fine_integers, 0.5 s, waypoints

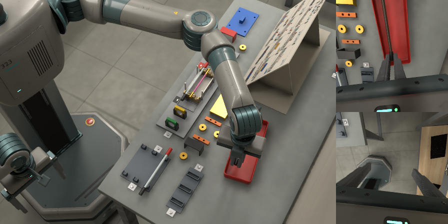R 437 -222 1024, 0 0 -100, 0 -100 0, 128. L 763 255 937, -1 0 -100, 92 39 -1, 11. Base. Camera 1054 -260 2198, -39 34 -86, 72 69 -5
43702,-22221,102377,31399,-18,-41,12800,76328,25490,93737,-17357,-26066,159,1056,0,0,0

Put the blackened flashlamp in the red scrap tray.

43644,-22211,102413,31409,-15,-42,12800,78216,24979,92393,-17381,-26216,-34,30,-8,12,0
